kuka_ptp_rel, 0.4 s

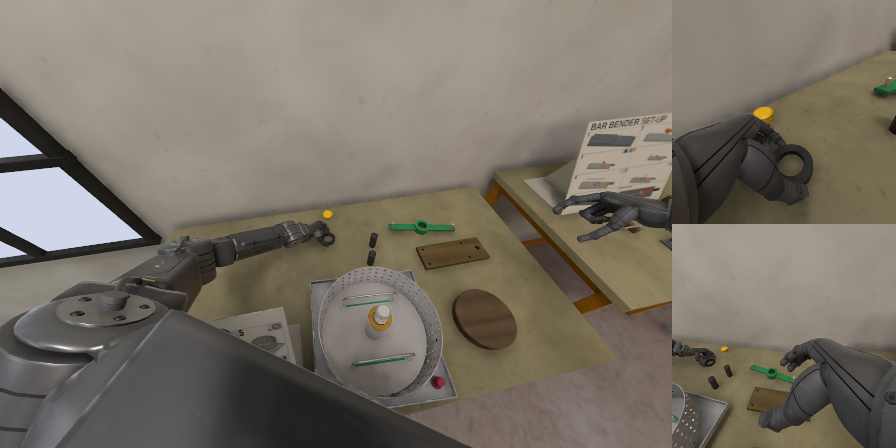R joints 72 61 -68 66 127 -68 -14, 575 -329 356, -25 59 -77, 92 38 0, 63, tips 13 2 104, 20 77 106, 5 77 105, -8 34 56, -18 33 50. L joints 34 40 -67 65 37 -13 71, 577 237 12, 15 -51 -85, -96 -29 0, 36, tips 14 -5 105, 13 -70 105, 5 -37 62, -8 -33 55, -18 -33 50. Torso joints 860. Base. Head 21 52. Camera 124 26 724, 58 22 -78, 36 -93 0

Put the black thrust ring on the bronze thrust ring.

R: PTP_REL {A1 -0.05, A2 0.19, A3 0.02, A4 0.27, A5 0.04, A6 0.08, A7 0.04}
R: GRIP(62.5)
L: PTP_REL {A1 -0.91, A2 2.86, A3 2.87, A4 6.69, A5 -1.74, A6 -4.41, A7 1.45}
L: GRIP(19.0)
L: SET_thumb({thumb_x 1.1, thumb_y -15.2, thumb_z -1.0})
L: SET_index({index_x 1.0, index_y 14.6, index_z -1.9})
L: SET_middle({middle_x 0.0, middle_y -0.1, middle_z -4.2})
L: SET_ring({ring_x 0.1, ring_y 0.8, ring_z -2.3})
L: SET_little({little_x -0.2, little_y 0.0, little_z -2.1})
